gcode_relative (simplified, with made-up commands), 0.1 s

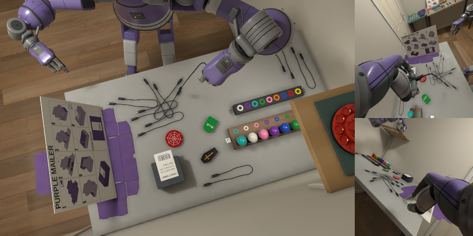R 237 -318 140, 27 45 -85, 65 57 51, 12, tips 15 28 124, 15 66 126, 6 44 75, -10 40 66. L 372 279 451, -18 5 -98, -64 75 15, 0, tips 19 -35 106, 20 -55 108, 6 -46 63, -10 -43 56. Base. Camera 686 180 1181, -23 0 -97, -4 100 1

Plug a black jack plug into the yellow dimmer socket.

M100 (base) -1.4 12.9 1.4
